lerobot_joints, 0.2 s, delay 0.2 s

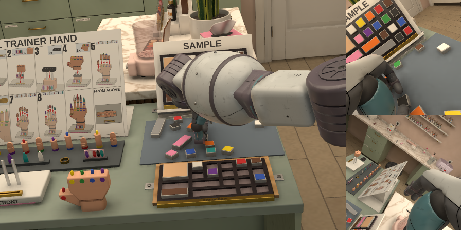R joints 119 54 -54 113 -103 105 -129, 647 -250 466, 0 0 -100, 100 0 0, 119, tips 21 -14 152, 30 130 154, 6 130 155. L joints 100 35 -92 92 108 -55 -53, 678 -2 -27, -1 0 -100, 17 99 0, 13, tips 24 -34 133, 26 -83 136, 9 -54 93. Torso joints 471. Camera 718 1156 628, 2 -89 -45, -100 2 -10
{"right_j1.pos": 119.0, "right_j2.pos": 54.3, "right_j3.pos": -53.6, "right_j4.pos": 113.3, "right_j5.pos": -103.2, "right_j6.pos": 105.5, "right_j7.pos": -128.6, "right_grip.pos": 100, "right_thumb_x.pos": 21.3, "right_thumb_y.pos": -13.6, "right_thumb_z.pos": 151.9, "right_index_x.pos": 30.0, "right_index_y.pos": 129.6, "right_index_z.pos": 153.6, "right_middle_x.pos": 5.7, "right_middle_y.pos": 130.2, "right_middle_z.pos": 154.5, "left_j1.pos": 99.8, "left_j2.pos": 35.2, "left_j3.pos": -91.8, "left_j4.pos": 92.1, "left_j5.pos": 107.7, "left_j6.pos": -55.3, "left_j7.pos": -53.1, "left_grip.pos": 11, "left_thumb_x.pos": 24.2, "left_thumb_y.pos": -34.5, "left_thumb_z.pos": 133.3, "left_index_x.pos": 25.5, "left_index_y.pos": -82.7, "left_index_z.pos": 135.8, "left_middle_x.pos": 8.7, "left_middle_y.pos": -53.9, "left_middle_z.pos": 93.1, "t1.pos": 471.5}

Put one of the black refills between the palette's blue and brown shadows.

{"right_j1.pos": 119.0, "right_j2.pos": 54.3, "right_j3.pos": -53.6, "right_j4.pos": 113.3, "right_j5.pos": -103.2, "right_j6.pos": 105.5, "right_j7.pos": -128.6, "right_grip.pos": 100, "right_thumb_x.pos": 21.2, "right_thumb_y.pos": -13.5, "right_thumb_z.pos": 151.9, "right_index_x.pos": 30.0, "right_index_y.pos": 129.5, "right_index_z.pos": 153.6, "right_middle_x.pos": 5.7, "right_middle_y.pos": 130.2, "right_middle_z.pos": 154.5, "left_j1.pos": 99.8, "left_j2.pos": 35.2, "left_j3.pos": -91.8, "left_j4.pos": 92.1, "left_j5.pos": 107.6, "left_j6.pos": -55.2, "left_j7.pos": -53.2, "left_grip.pos": 6, "left_thumb_x.pos": 24.2, "left_thumb_y.pos": -38.6, "left_thumb_z.pos": 133.2, "left_index_x.pos": 26.5, "left_index_y.pos": -76.7, "left_index_z.pos": 135.8, "left_middle_x.pos": 8.7, "left_middle_y.pos": -54.0, "left_middle_z.pos": 93.2, "t1.pos": 471.5}
